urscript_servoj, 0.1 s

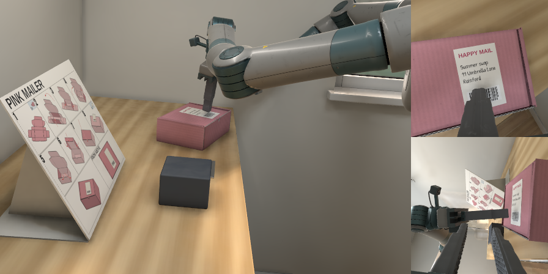R joints 88 52 -133 77 -146 -66 -46, 653 -250 169, 20 98 -1, -4 -1 -100, 40. L joints 69 4 -69 77 60 -87 65, 690 -107 100, 18 -21 -96, -2 -98 21, 0. Torso joints 799. Base. Camera 153 1226 475, 35 -88 -31, -92 -39 8
servoj([1.5370, 0.9047, -2.3144, 1.3409, -2.5519, -1.1579, -0.8014]) # right
rq_move(175) # right
servoj([1.2092, 0.0729, -1.2090, 1.3377, 1.0541, -1.5201, 1.1401]) # left
rq_move(255) # left
set_torso([0.799])
set_base([0.000, 0.000, 0.0000])

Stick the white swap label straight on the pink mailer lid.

servoj([1.5354, 0.9034, -2.3143, 1.3373, -2.5513, -1.1601, -0.8008]) # right
servoj([1.1845, 0.0746, -1.2180, 1.3444, 1.0373, -1.5072, 1.1444]) # left
set_base([0.000, 0.000, 0.0005])
